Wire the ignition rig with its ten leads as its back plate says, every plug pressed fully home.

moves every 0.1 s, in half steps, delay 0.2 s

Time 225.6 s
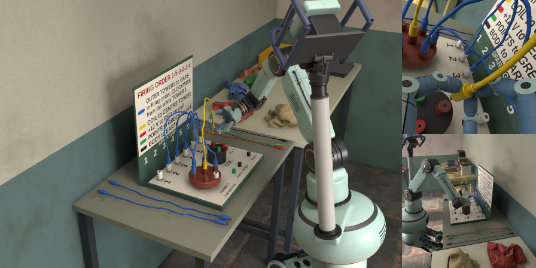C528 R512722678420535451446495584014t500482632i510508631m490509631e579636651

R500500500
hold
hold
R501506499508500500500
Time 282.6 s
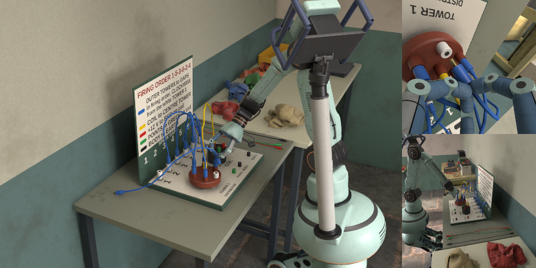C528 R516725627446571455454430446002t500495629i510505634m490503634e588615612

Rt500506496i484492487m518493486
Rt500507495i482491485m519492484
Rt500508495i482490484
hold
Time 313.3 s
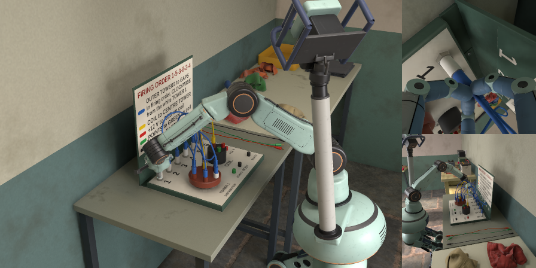C528 R459741637497568573496427568002t500496627i511505632m489505632e534651598

Rt500503499
hold
R501522504
R501508504
R501494504
R501494504
R501496504
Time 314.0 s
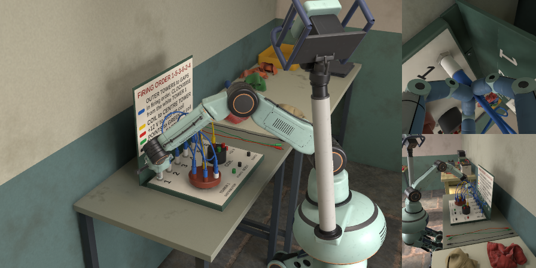C528 R459741637497569573496427568002t500497627i511505632m489505632e534651597

hold
hold
hold
Rt500503499i491497494m509497494
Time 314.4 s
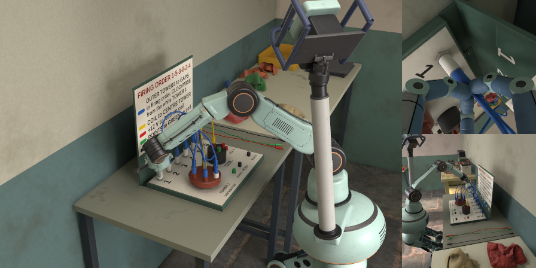C528 R459740637497569572496427569002t500494628i510503633m490503633e535651598

Rt500501500i499500500m501500500
Rt500498500i502501500m498501500
Rt500495500i504502500m496502500
Rt500493501i506505499m494504499
Rt500492503i505506500m496505500
Rt500493504i502504500m498504500
Rt500493504i500502500
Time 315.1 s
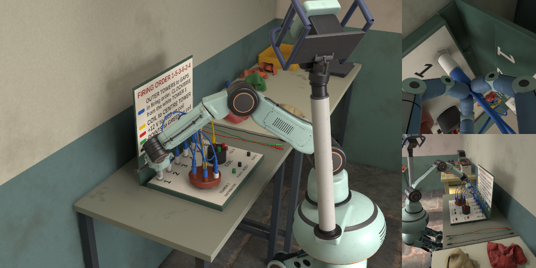C528 R459740637497569573496427569010t500490628i514505633m486504633e535651598

Rt500493504
Rt500493505
Rt500499501
Rt500502500
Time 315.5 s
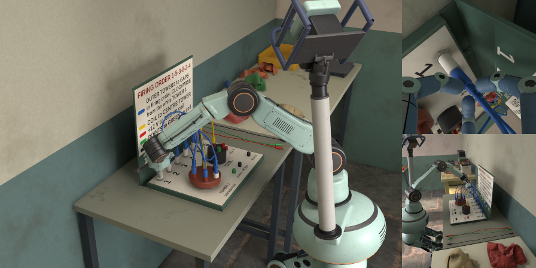C528 R459739637497569573496427569019t500484631i516509633m484508633e535651598

Rt500503499
R498496490t500495499i505503500m495504500
R498486476t500494499
R494474455t500495499
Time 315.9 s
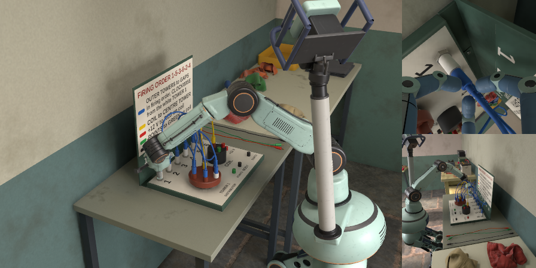C528 R459740637497569573496427569021t500481634i516509633m484508633e535651598

R486464431
R486454414
R490442404
R511426419496500499500
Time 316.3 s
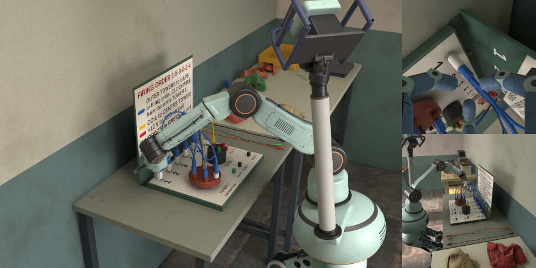C528 R457733625497569573496427569032t500476632i521512633m480512633e535650593

R539408448490500496500
R566398481480502492500
R576398502469502489500
R582398510463504486500
